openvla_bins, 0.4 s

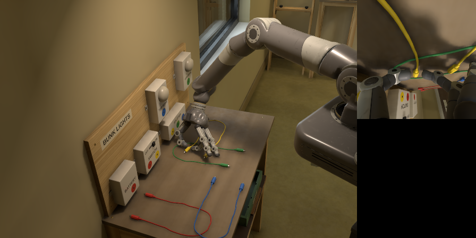R 43 128 1532, -24 97 4, 78 21 -59, 22, tips 0 -24 157, 30 125 157, 0 22 160, -30 125 157. Camera 976, -7 -82 -56

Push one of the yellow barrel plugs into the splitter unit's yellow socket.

125 127 124 128 128 128 40 128 128 129 128 128 128 128 128 128 128 128 128
